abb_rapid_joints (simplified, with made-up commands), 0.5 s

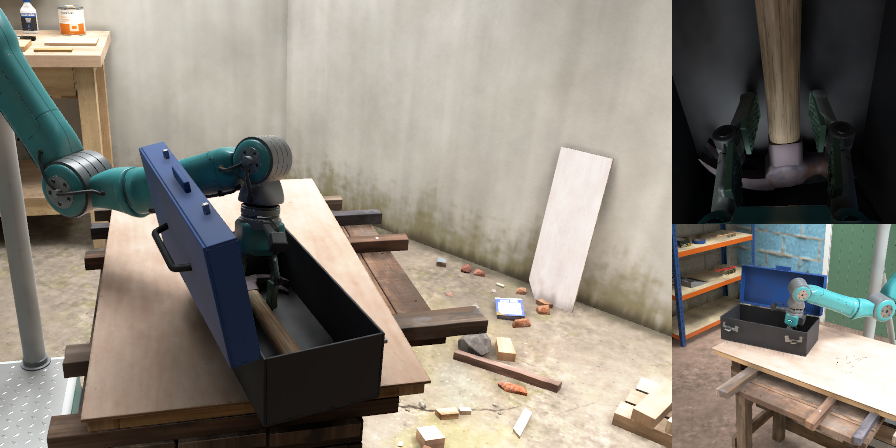R joints 36 31 81 -13 -108 -142, 805 -432 50, -7 -21 -98, -98 -19 11, 42. Camera 677 -1425 627, 23 89 -40, 97 -23 5
MoveAbsJ [36.4,31.2,81.1,-12.8,-108.1,-142.3], v10, fine, tool0;
g_MoveTo 41.6;

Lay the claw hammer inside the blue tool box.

MoveAbsJ [35.2,35.5,85.0,-14.4,-112.1,-143.2], v200, fine, tool0;
